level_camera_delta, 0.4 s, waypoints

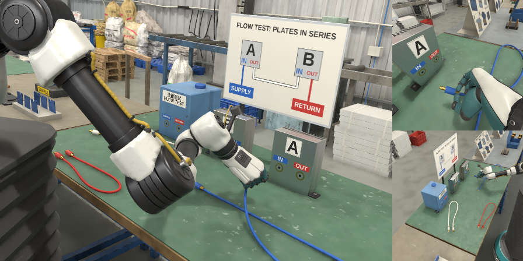R 188 471 965, 20 81 55, 84 14 -52, 0, tips 17 35 106, 19 54 108, 7 45 62, -10 43 56, -22 42 51. Base. Camera 1347, 2 33 94, 100 -7 0

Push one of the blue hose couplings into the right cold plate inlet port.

R510505508502507500499t501506497i500494497m500500500r500500500l501499501 B500500500
